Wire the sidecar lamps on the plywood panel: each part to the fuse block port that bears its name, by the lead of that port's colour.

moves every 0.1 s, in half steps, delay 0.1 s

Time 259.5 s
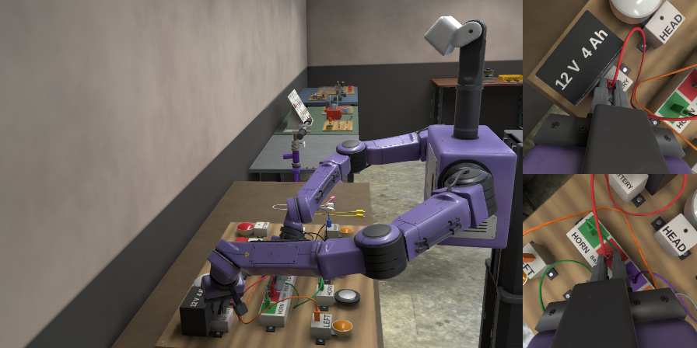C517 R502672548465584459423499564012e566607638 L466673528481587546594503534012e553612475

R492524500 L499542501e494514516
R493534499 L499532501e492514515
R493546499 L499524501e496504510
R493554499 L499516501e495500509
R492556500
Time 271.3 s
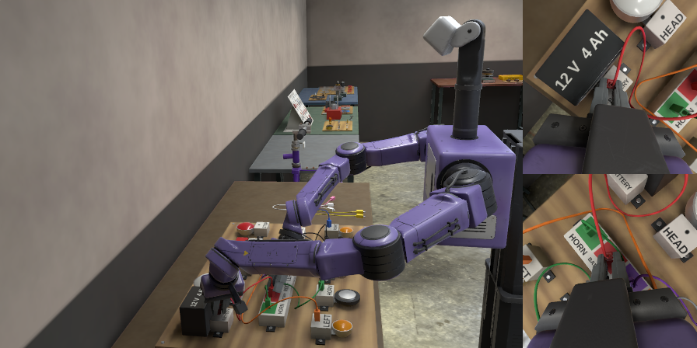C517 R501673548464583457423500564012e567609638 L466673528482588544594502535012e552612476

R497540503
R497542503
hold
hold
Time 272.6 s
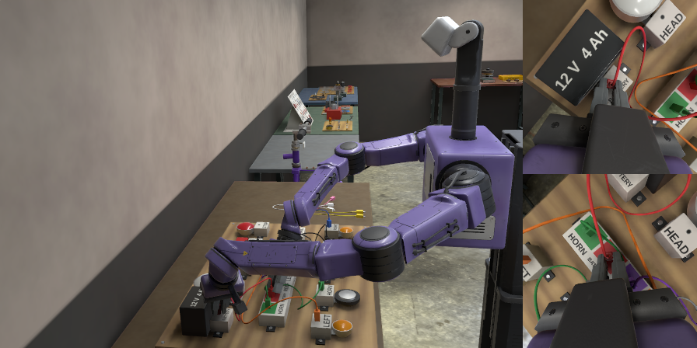C517 R501674548467585459423501564012e566608637 L466673528482588544594502534012e553612475

L497500500
R497502503500502500520 L497502500497500494520
hold
hold
hold
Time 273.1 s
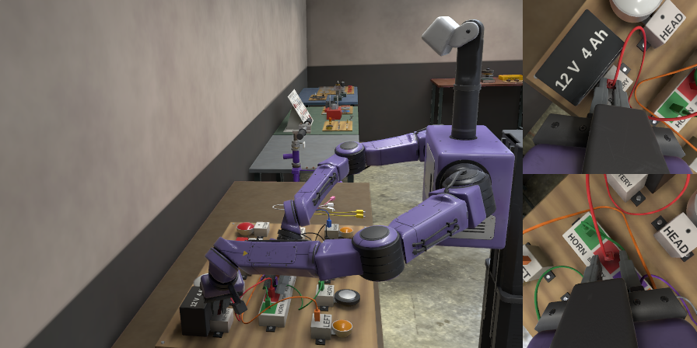C517 R501674548466585459424501565032e566608637 L466673528482588544594502534012e553612475

hold
hold
L480502495499498499500
R493502499500498500500 L481482494502498504500
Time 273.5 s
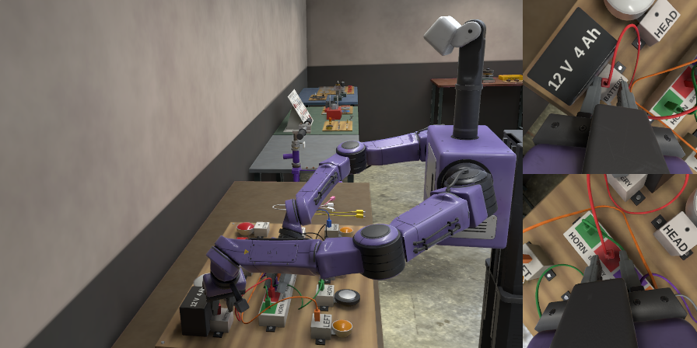C517 R501673548466585459424500565032e567608637 L468673528486589544595499532029e552612476

R496494502 L481454491503500508500
R497476503499496501500e501492517 L481404488506500517500
R503454506497494506500e500482527 L482348487510502528500
R510422507496492510500e500470535 L495306509517496532500
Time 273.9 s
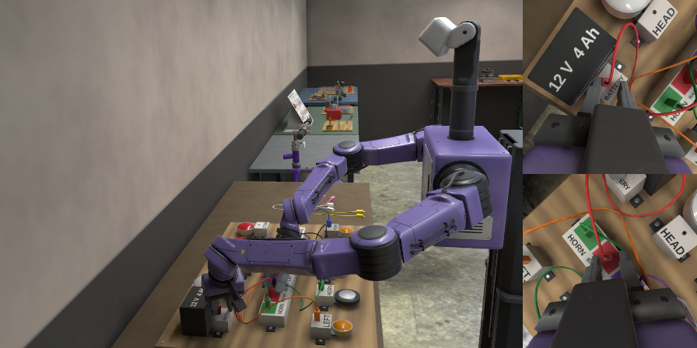C517 R500670549466584458422500563032e566606640 L467667527486588545596500529029e554609472

R516398509494490513500e501458541 L514318547522492523500
R514386523495488514500e506450559 L546408583518484492500
R512382538498484517500e510442569 L547456597517476472500e501482499
R523400564512480519500e518440578 L548488595515466460500e485494516
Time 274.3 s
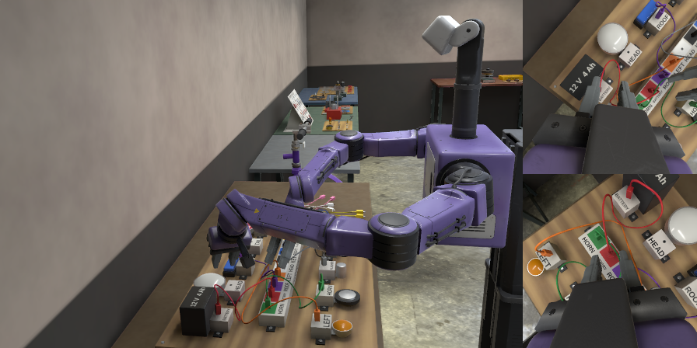C517 R503651552461580453418494558032e567597649 L472642538479582553593499538032e557602468

R534422590526476519500e527442584 L548494587513460455500e483496519
R542446608539474517500e529444575 L546492580510458453500e480490525
R541468613547472516500e531448564 L543496574508456453500e480488528
R535480610553470513500e529450548 L540496572505456453500e477486531
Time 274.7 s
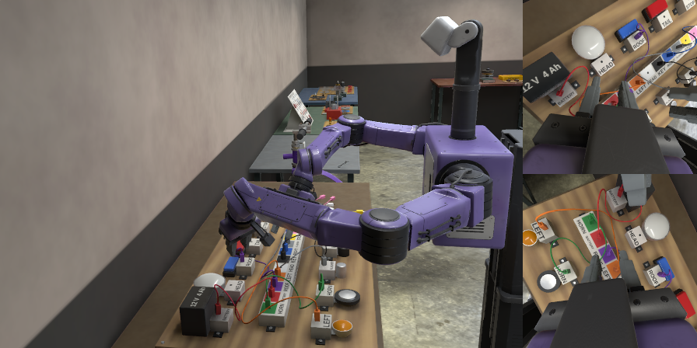C517 R509639569458583463413474541032e572587663 L481641553489583554576472559032e553600472

R532484607557470511500e530452541 L539498570503454452500
R533482606557468509500e532454540 L539496570501454452500
R538482607558468507500e531456534 L542496570499454453500
R538480610558468504500e534460537 L542496570495454455500
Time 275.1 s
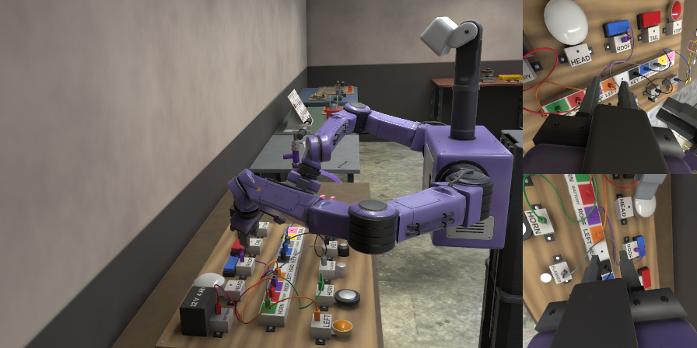C517 R515636588457589485410459512032e578579671 L488641565499585553545453576032e549597479

R538480613557468503500e537462536 L542496573495452455500
R538478616555468499500e542466540 L540498572492452455500
R538478619555468496500e544470540 L540498572491450457500
R540476620556470492500e546474542 L539496570488450457500
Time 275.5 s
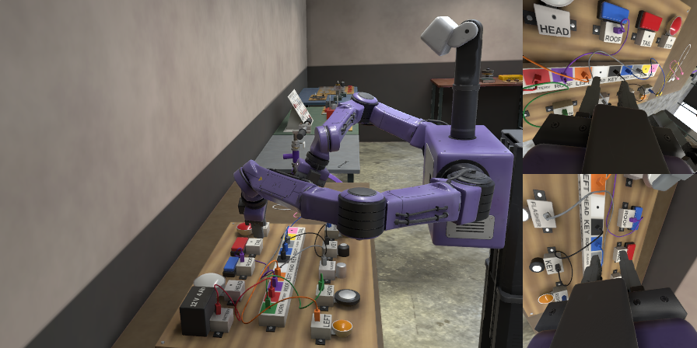C517 R522632608457590507411459480032e586573678 L495640578507586550507450586032e545593487

R541476621555470490500e549478542 L540496572487448458500
R544474624553470486500e553482543 L540494572487448458500
R544474627552472482540e557486544 L542496570487446458540
R547472629546476479540e563492547 L539496570488446457540
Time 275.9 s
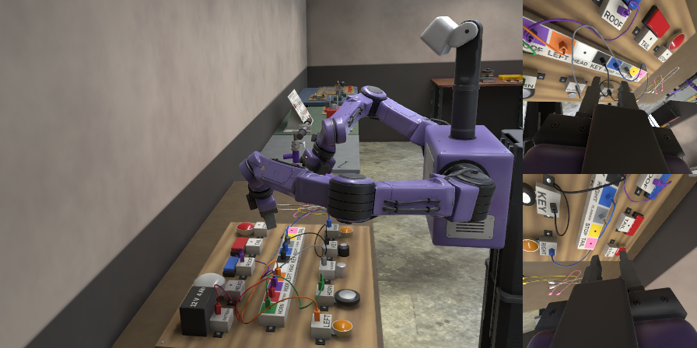C517 R530627630460587528415476452041e595570686 L502640591515588546466461586053e542588497

R547472632541482478540e568500551 L540496572488444457540
R547472627533492481523e569504549 L542496576489444455522
R545474620526502486500e569508543 L546494583491446454500
R537478602517508494500 L554492598495450452500
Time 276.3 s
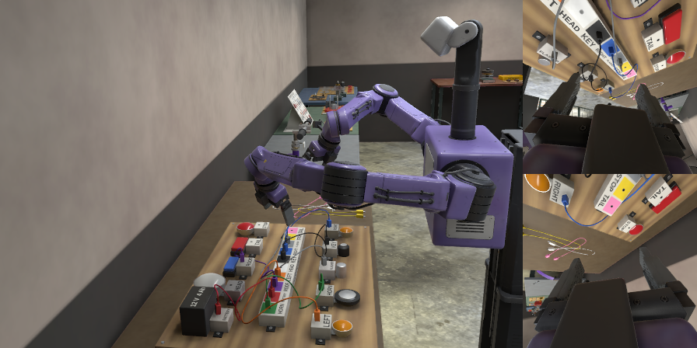C517 R538622652466584543418496443094e608571695 L510639605523586546431482570094e541585508

R529482584511512497500 L561492612498458452500
R521488560507512498500 L559490608500472462500
R515492540504510498500 L548492590503486476500e500510565
R508496521 L530496557e500512538
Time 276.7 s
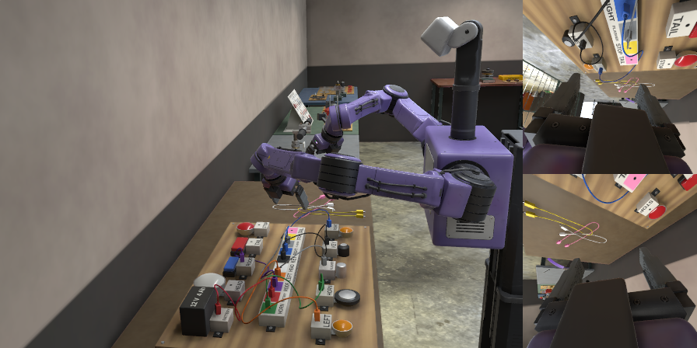C517 R543619665470582549414500449094e616572699 L520638623534579550416502554094e541585522

hold
hold
L500500497500500500500
hold
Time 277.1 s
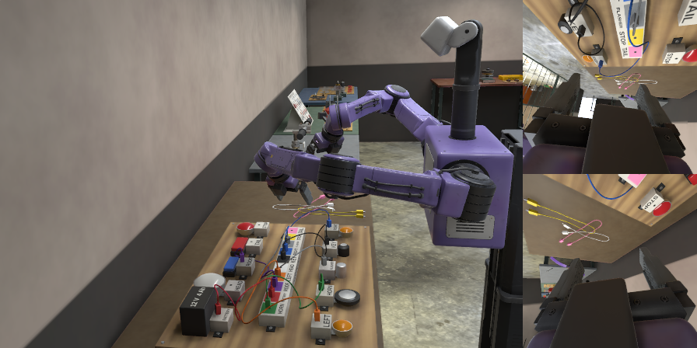C517 R543619666471582550414500449094e616572700 L522637627535578551416502554094e541586524

hold
hold
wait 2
L499500499
hold
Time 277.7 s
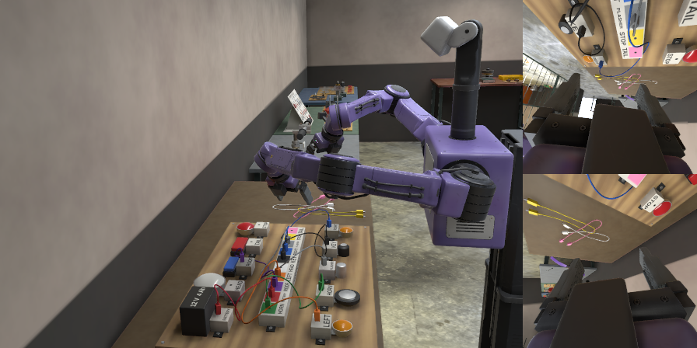C517 R543619666471582550414500449094e616572700 L522637626535578551416503554094e541586524

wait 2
B500500499
B500500493
B500500483
B500500471
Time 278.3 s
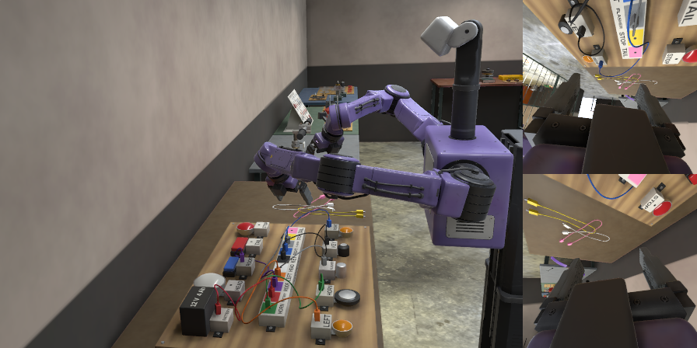C517 R544619667472582550413500450094e619572700 L522637627536578551416503555094e540586526

R503500503 L503500503 B500500461
B500500451
R503500503 L503500503 B500500443
B500500435
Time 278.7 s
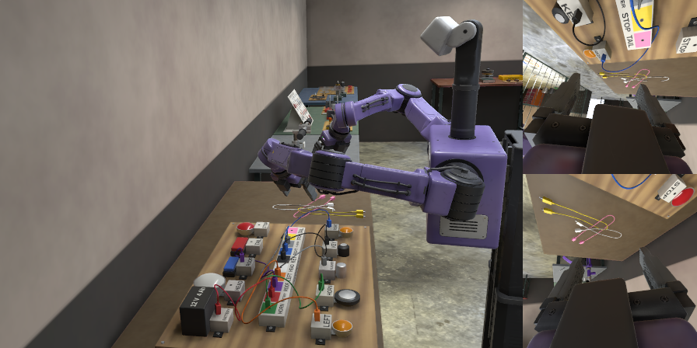C517 R556619678478582553408500460094e636572702 L530638641541578546423503564094e535586540

B500500428
L501500501 B500500422
R503500500 B500500418
B500500415
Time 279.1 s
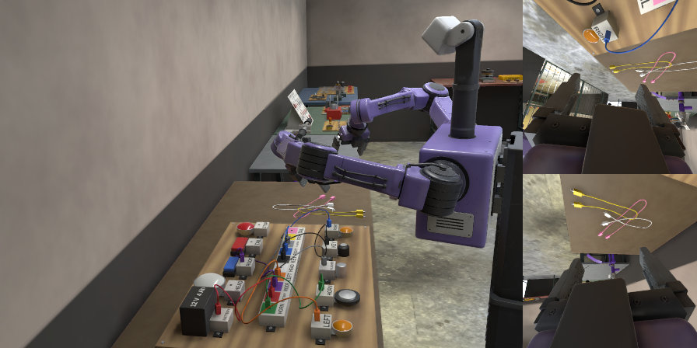C517 R579619693489582556402500480094e663573701 L546638663550578537438503578094e531586563

R503498500 B500500413
B500500413
B500500414
B500500416
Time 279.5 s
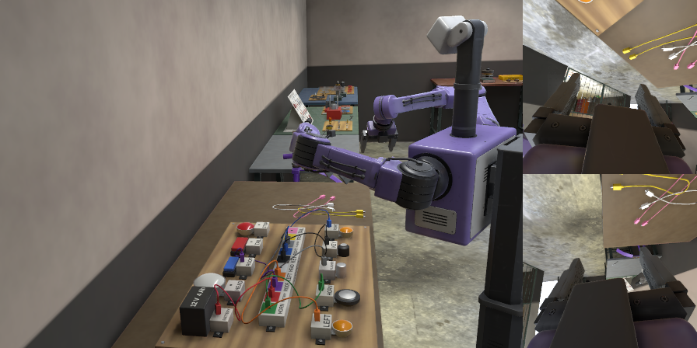C517 R610619705503582557400500504094e694573692 L571638683557578524459503591094e532586591

B500500420
B500500425
B500500431
R499500499 B500500438
